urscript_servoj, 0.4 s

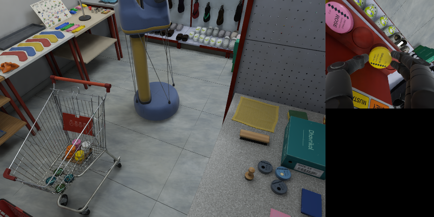R joints 115 37 -128 57 -75 27 13, 985 -537 1167, 11 2 -99, -9 100 1, 59, tips 0 -41 176, 15 39 178, -15 42 178. Torso joints 775. Base. Camera -148 -2045 1893, 8 72 -69, 99 -15 -5
servoj([2.0013, 0.6466, -2.2340, 0.9953, -1.3029, 0.4765, 0.2352])
rq_move(157)
set_thumb([0.000, -0.041, 0.176])
set_index([0.015, 0.039, 0.178])
set_middle([-0.015, 0.042, 0.178])
set_torso([0.775])
set_base([0.000, 0.000, 0.0000])

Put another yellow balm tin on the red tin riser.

servoj([1.9984, 0.6482, -2.2336, 0.9994, -1.2974, 0.4643, 0.2390])
rq_move(182)
set_thumb([0.000, -0.029, 0.174])
set_index([0.015, 0.029, 0.176])
set_middle([-0.015, 0.031, 0.176])
set_base([0.000, 0.000, 0.0001])
